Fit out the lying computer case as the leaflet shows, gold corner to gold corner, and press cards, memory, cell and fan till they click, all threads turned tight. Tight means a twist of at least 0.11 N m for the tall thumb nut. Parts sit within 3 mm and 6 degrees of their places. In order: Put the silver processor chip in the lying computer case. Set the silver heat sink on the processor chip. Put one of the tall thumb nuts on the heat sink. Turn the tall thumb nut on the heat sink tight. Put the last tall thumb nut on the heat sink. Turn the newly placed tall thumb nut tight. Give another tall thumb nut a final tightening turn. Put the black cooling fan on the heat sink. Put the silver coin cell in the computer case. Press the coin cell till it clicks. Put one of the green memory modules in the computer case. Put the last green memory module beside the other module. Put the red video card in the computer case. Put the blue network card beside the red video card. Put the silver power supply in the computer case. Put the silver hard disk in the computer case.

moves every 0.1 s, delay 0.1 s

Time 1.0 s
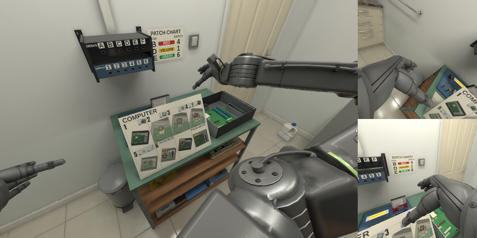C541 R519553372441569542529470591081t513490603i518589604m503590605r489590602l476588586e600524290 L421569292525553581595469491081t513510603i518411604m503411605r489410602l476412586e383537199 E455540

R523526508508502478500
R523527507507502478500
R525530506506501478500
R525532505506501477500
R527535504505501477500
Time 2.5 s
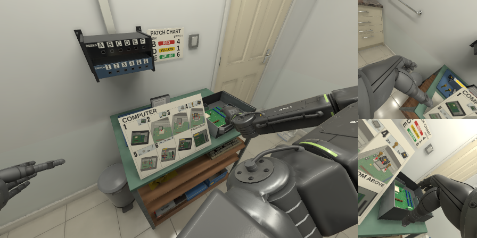C541 R556607372509589544487457589081t513490603i518589604m503590605r489590602l476588586e599527297 L421569292525553581595469491081t513510603i518411604m503411605r489410602l476412586e383536199 E455540

hold
hold
R500499498499500500500
R500499499
hold
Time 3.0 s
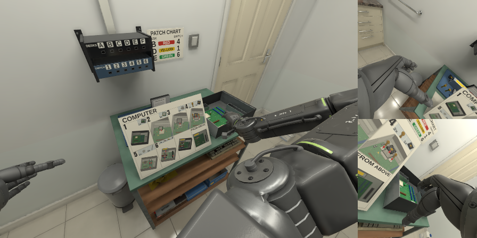C541 R558611371510591541486461591081t513490603i518589604m503590605r489590602l476588586e599527298 L421569292525553581595469491081t513510603i518411604m503411605r489410602l476412586e383536199 E455540

hold
L501500499
L504501499500500497500
L508504501500501493500
L514507502500501487500e497511504
L520509503500502481500e497517506
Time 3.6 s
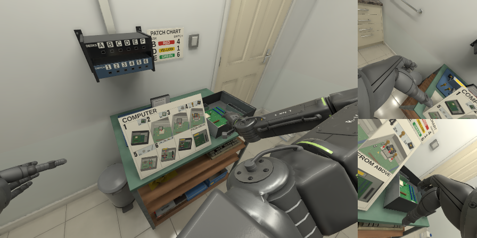C541 R558611371510591541486461591081t513490603i518589604m503590605r489590602l476588586e599527298 L423569292528552581593465491081t513510603i518411604m503411605r489410602l476412586e383538200 E455540

L526511504499502474500e496524507
L532511505499502468500e496529508
L537510505498501462500e497535510
L541506504498500456500e499542509
L542501503497499450500e501548508
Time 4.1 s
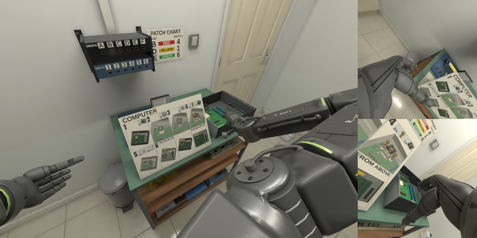C541 R558611371510591541486461591081t513490603i518589604m503590605r489590602l476588586e599527298 L436574295549536579569428490081t513510603i518411604m503410605r489410602l476412586e381551204 E455540

L541495503496497444500e503554505
L537487503494496438500e507558503
R500499498 L529480502492494433500e511563499
L517473502491493429500e516566493
L502468502490491425500e521568488
